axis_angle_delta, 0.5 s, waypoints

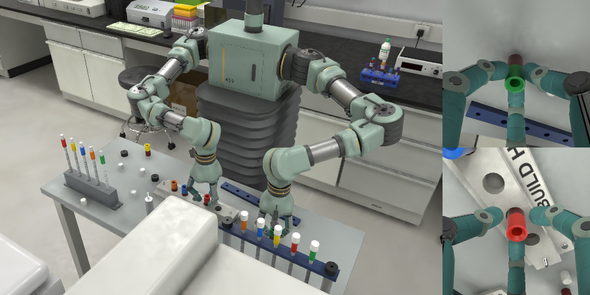R 467 90 51, -2 1 -100, -50 87 2, 31, tips 0 -23 146, 20 12 146, -20 12 146. L 477 319 44, 0 0 -100, 76 -65 0, 15, tips 0 15 147, 15 -8 147, -14 -8 147. Base. Camera 1181 557 831, -71 -42 -57, -51 86 1

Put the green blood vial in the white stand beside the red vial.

right position: -0.4 -1.2 5.1; gripper: 3.1; thumb: 0.0 0.0 0.0; index: 0.0 0.0 0.0; middle: 0.0 0.0 0.0
left position: -0.1 -1.3 1.8; rotation: -0.04 0.06 1.00 1.5; gripper: 0.0; thumb: 0.0 -1.1 -0.6; index: -1.4 0.8 -0.8; middle: 1.3 0.8 -0.8
base: 0.0 0.0 0.0
